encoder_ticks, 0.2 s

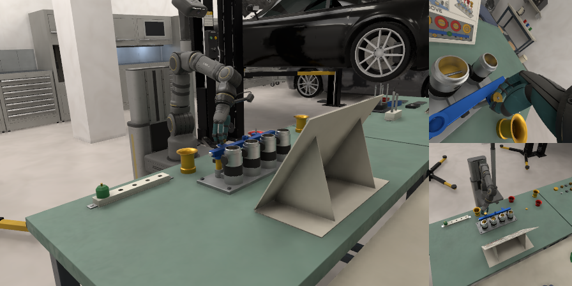R joints 19 3 9 102 -36 62 76, 452 -150 123, -1 2 -100, 32 -95 -3, 17, tips 13 25 104, 18 55 105, 4 54 105. Torso joints 429. Base. Camera 1188 -921 419, -68 68 -28, 71 70 -4
2260,2076,2156,3212,1638,2758,2908,17,13,25,104,18,55,105,4,54,105,429,0,0,2048

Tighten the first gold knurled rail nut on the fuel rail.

2202,2260,2147,2985,1618,3095,3311,2,16,37,100,17,46,102,4,48,103,429,0,0,2048
